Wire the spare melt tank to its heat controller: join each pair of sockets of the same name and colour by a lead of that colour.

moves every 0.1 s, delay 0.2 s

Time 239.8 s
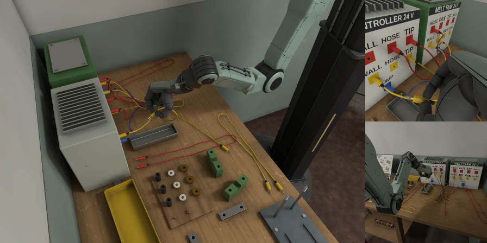C548 R471667413467590470434501575000t522540629i525563630m508554576r486552567e578657451

R465515499500516500500
R467520497501513500500
R470521496501511500500
R478517496500508500500
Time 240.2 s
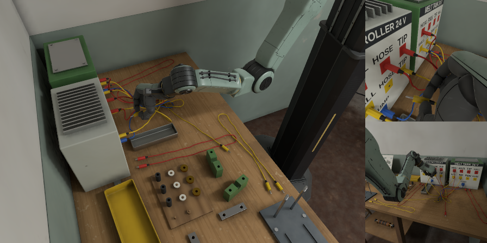C548 R456671414461590480455501589000t522540629i525563630m508554576r486552567e565650443

R486511498500505500500
R493506499t503521489i504482488
hold
Rt502516492i503486492m500500499
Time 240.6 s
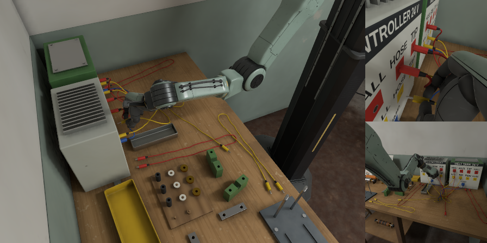C548 R446678413459590486467500595000t522540629i525563630m508554576r486552567e555642438

hold
R500500500499500500500t502515493i503487493
R500500500498501499500t502512495i502490495r500501499
R500501501497503498500t502510496i502492496
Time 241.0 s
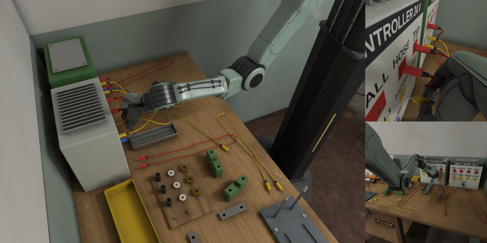C548 R445678413459590486467500595000t522540629i525563631m508554575r486552567e555642438

R499501501495504496500t502509496
R498501501494505494500
R498501501494504495500t501509496r500499501
R498501501496503496500
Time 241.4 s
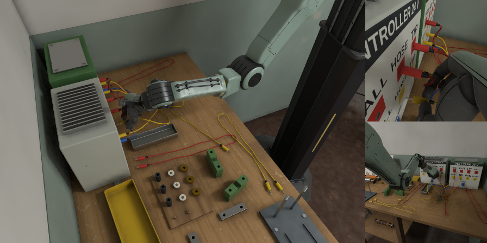C548 R445679413461591483471506596000t522539630i526563631m508554575r486552567e553641438

R497500500
R495499498m500500501
R495501498i500492496
R495500498499500500500
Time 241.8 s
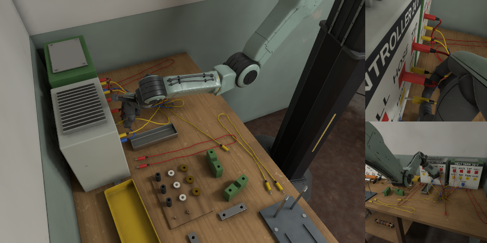C548 R444679413466592479477513596000t522539630i527563631m508554575r486552567e549638437

R496499498t502510496i500491495
Rt503511495i502490494
R497500498t503513494i502489493
Rt503514494i502488493
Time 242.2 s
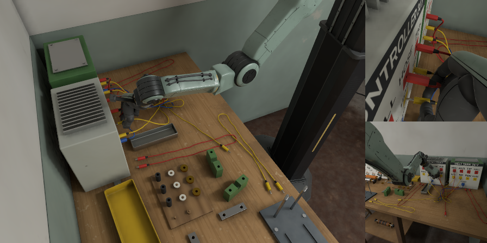C548 R443679412466592479477514596000t520539629i525563631m508554576r486552567e548637437

Rt504515493i498488492
Rt505515493i497488493
Ri501486492
Ri502486491
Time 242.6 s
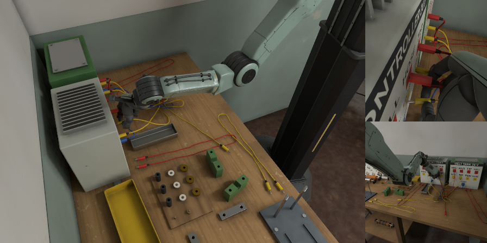C548 R443679412466591479476514596000t518541629i527562631m508554576r486552567e548636437

hold
hold
R500500501
R502501502
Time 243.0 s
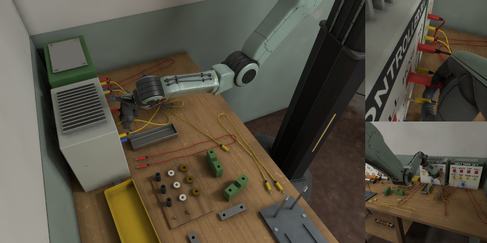C548 R443679412466591479476514596000t518540629i525563631m508554576r486552567e548637437

R505501503
R507500504
hold
hold
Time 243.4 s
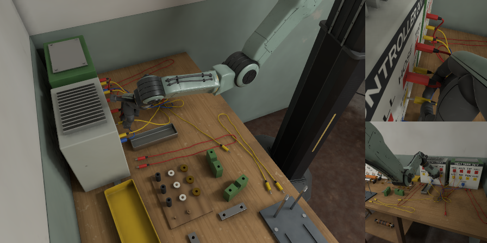C548 R444679412466591479476514596000t519540629i525563631m508554576r486552567e549638438

hold
hold
hold
R500499500499500498500
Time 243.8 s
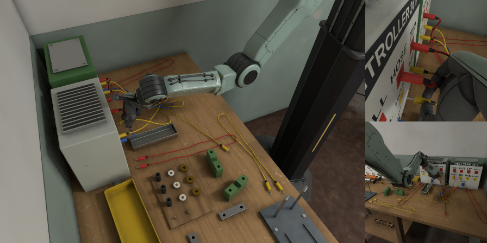C548 R445679413466591479477514596000t519540629i525563631m508554576r486552567e550639438

R500498500497501496500
R499497500495502494500
R499498499494502493500
R498498499495501494500
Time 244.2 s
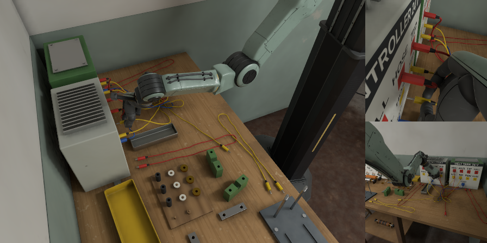C548 R445679413468592477478516596000t519540629i525563631m508554576r486552567e548637438

R498498499497500495500
R496498499
R495500498
R495500498
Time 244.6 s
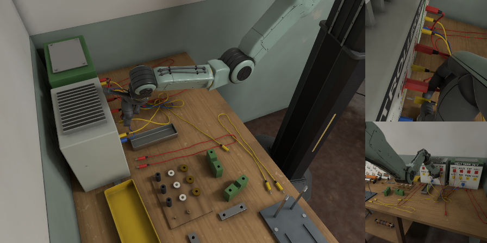C548 R445678412476593471481525595000t519540629i525563631m508554576r486552567e544634438

R495499498
R495499498
hold
hold
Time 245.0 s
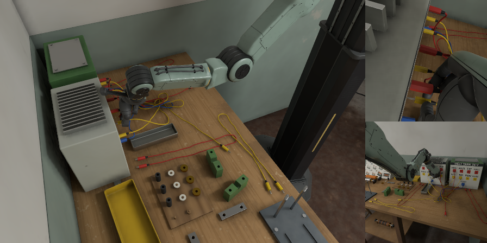C548 R443678412477593471482525595000t519540629i525563631m508554576r486552567e542632438

hold
hold
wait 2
R499500498500500500500
R501500500
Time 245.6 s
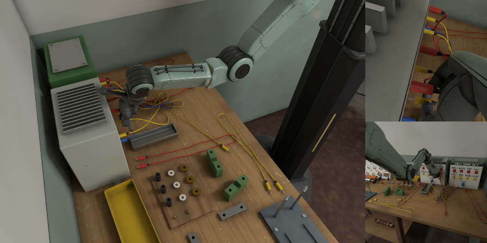C548 R443678412477593471481525595000t519540629i525563631m508554576r486552567e542632438

R504500502
R506499503
R505499502
R503500501
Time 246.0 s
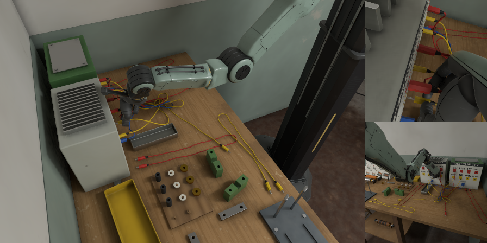C548 R444678412477593471481525595000t520540629i525563631m508554576r486552567e543633438

hold
hold
hold
hold
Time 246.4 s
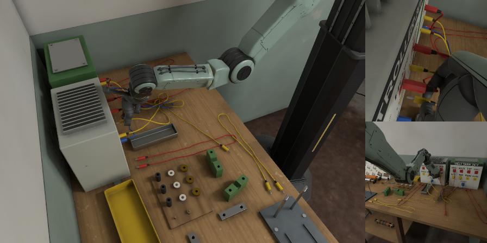C548 R445678413477593471482525595000t520540629i525563631m508554576r486552567e544634439

hold
hold
hold
R499502500500498501500
R498503500499497502500
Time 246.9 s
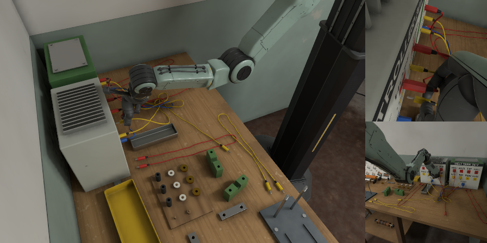C548 R445678413477593471482525595000t520540629i525563631m508554576r486552567e544634439

R496503500499498501500
R494501498
R494500497
R494500497
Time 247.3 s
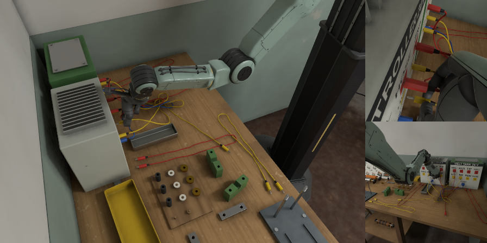C548 R444679413476592469478526594000t520540629i525563631m508554576r486552567e545635439

hold
R498500500500499500500
hold
hold
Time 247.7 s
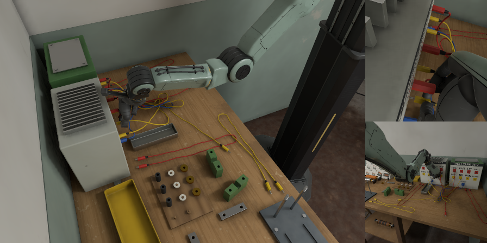C548 R443679412476592469478526594000t520540629i525563631m508554576r486552567e543633438

R499500499499500502500
R499500499498500504500t503513494i502488493
R499501500498500505500t503511495i502490494
R499500500498500504500t503510495
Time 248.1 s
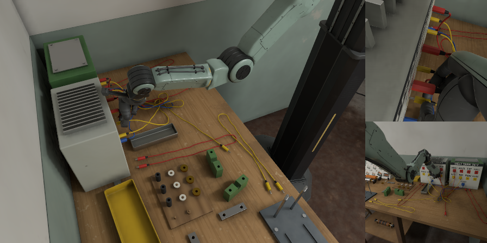C548 R442679411474591468477526594000t520540629i525563631m508554576r486552567e545635439

R499500499499500501500t503510496i500491495
R499500499501500499500t503509496i499492495
R499499499501500498500
R500500500500500499500t503509496
